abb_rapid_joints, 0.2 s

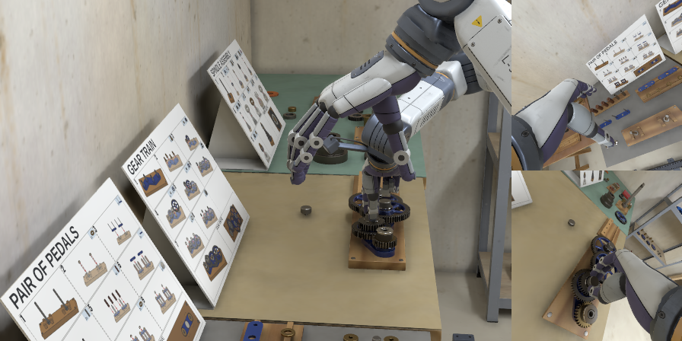R joints 75 65 -94 124 54 -110 146, 416 -364 84, 0 0 -100, 6 -100 0, 17, tips 15 30 124, 24 62 125, 7 62 126, -10 43 56, -22 42 51. L joints 100 75 -56 119 88 -100 42, 440 337 418, 0 0 -100, -100 0 0, 96, tips 15 12 123, 21 -106 124, 4 -106 125, -13 -107 122, -28 -104 102. Torso joints 710. Base. Camera 422 1222 727, 13 -93 -33, -99 -14 -2
T_ROB_R: MoveAbsJ [74.6,64.8,-94.2,124.2,53.8,-110.3,145.8], vmax, fine, tool0;
T_ROB_R: g_MoveTo 17.2;
T_ROB_R: Set_thumb [15.0,30.0,124.3];
T_ROB_R: Set_index [23.7,62.4,124.9];
T_ROB_R: Set_middle [6.5,62.0,125.5];
T_ROB_R: Set_ring [-10.4,42.6,56.0];
T_ROB_R: Set_little [-21.9,42.0,51.3];
T_ROB_L: MoveAbsJ [100.0,74.8,-56.1,119.2,87.8,-100.0,42.1], vmax, fine, tool0;
T_ROB_L: g_MoveTo 96.0;
T_ROB_L: Set_thumb [15.1,12.0,123.1];
T_ROB_L: Set_index [21.1,-105.7,124.2];
T_ROB_L: Set_middle [4.0,-106.2,125.3];
T_ROB_L: Set_ring [-12.5,-106.9,121.5];
T_ROB_L: Set_little [-28.1,-104.4,102.2];
Set_torso [710.3];
Set_base [0.0,0.0,0.0];

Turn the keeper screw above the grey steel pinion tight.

T_ROB_R: MoveAbsJ [74.7,64.8,-94.2,124.4,53.7,-110.3,145.5], vmax, fine, tool0;
T_ROB_R: g_MoveTo 2.5;
T_ROB_R: Set_thumb [16.0,35.0,123.3];
T_ROB_R: Set_index [23.6,60.4,124.9];
T_ROB_R: Set_middle [6.5,58.0,124.5];
T_ROB_R: Set_ring [-10.2,42.3,56.3];
T_ROB_R: Set_little [-21.2,41.1,51.9];
T_ROB_L: MoveAbsJ [100.0,74.9,-56.1,119.2,87.8,-100.0,42.1], vmax, fine, tool0;
Set_base [0.0,-0.1,0.0];
